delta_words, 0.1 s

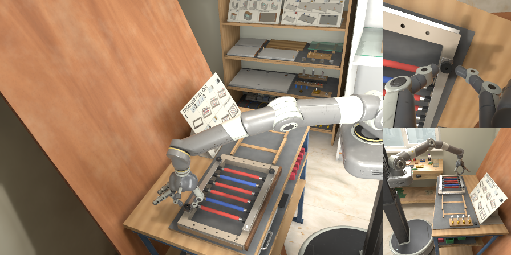R -159 1105 1031, -5 100 1, -97 -5 25, 31, tips 0 -28 176, 30 125 157, 0 26 178, -30 125 157. Base. Camera 2060, -7 58 81, 99 12 0

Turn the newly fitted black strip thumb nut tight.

R right 1 down 1 ccw 25t500500500i500500500m500500500r500500500 B500500500
